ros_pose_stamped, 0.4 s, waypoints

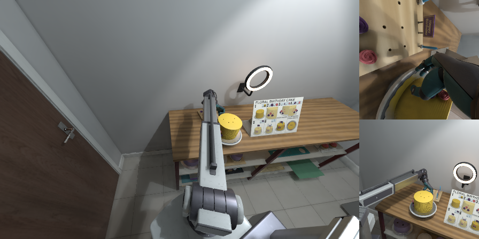R 507 -506 936, -67 24 -70, 3 -94 -35, 39, tips 15 22 122, 26 79 124, 6 73 123, -8 31 78, -18 32 70. Base. Camera 25 131 1655, 62 -33 -71, -47 -88 0
pose: {position: {x: 0.5067, y: -0.5056, z: 0.9364}, orientation: {x: -0.919, y: -0.077, z: 0.353, w: 0.159}}
gripper: {position: 0.0389}
thumb: {thumb_x: 0.0149, thumb_y: 0.0219, thumb_z: 0.1220}
index: {index_x: 0.0259, index_y: 0.0786, index_z: 0.1237}
middle: {middle_x: 0.0064, middle_y: 0.0730, middle_z: 0.1227}
ring: {ring_x: -0.0083, ring_y: 0.0311, ring_z: 0.0780}
little: {little_x: -0.0183, little_y: 0.0320, little_z: 0.0702}
base: {forward: 0.0000, left: 0.0000, turn_left: 0.000}

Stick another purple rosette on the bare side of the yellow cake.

pose: {position: {x: 0.5491, y: -0.4942, z: 0.9340}, orientation: {x: -0.923, y: -0.237, z: 0.289, w: 0.094}}
gripper: {position: 0.0366}
index: {index_x: 0.0239, index_y: 0.0746, index_z: 0.1227}
ring: {ring_x: -0.0083, ring_y: 0.0308, ring_z: 0.0772}
little: {little_x: -0.0180, little_y: 0.0323, little_z: 0.0700}
base: {forward: 0.0001, left: 0.0000, turn_left: 0.000}
